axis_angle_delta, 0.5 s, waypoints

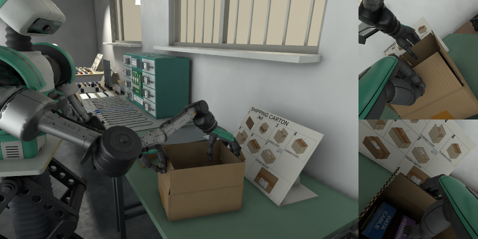R 641 -41 164, 3 -1 -100, 100 6 3, 70, tips 15 4 124, 21 89 126, 3 89 126, -12 90 121, -27 89 109. L 412 -77 153, 50 3 -87, -86 -8 -50, 0, tips 15 -44 123, 21 -51 126, 4 -47 124, -13 -51 122, -28 -53 110. Base. Camera 305 -798 574, 21 93 -31, 98 -22 1

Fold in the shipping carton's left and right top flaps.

right position: -0.1 -0.1 -0.2; rotation: 0.06 1.00 -0.04 0.4; gripper: 7.0; thumb: 0.0 0.1 0.0; index: 0.1 -0.1 0.0; middle: 0.0 0.0 0.0; little: -0.2 0.5 -0.1
left position: 0.2 0.1 -0.2; rotation: 0.11 0.99 -0.13 0.5; gripper: 0.0; thumb: 0.0 0.0 0.0; index: 0.1 0.3 -0.1; middle: -0.1 -0.2 0.2; little: 0.0 0.0 0.0
base: 0.0 0.0 0.0
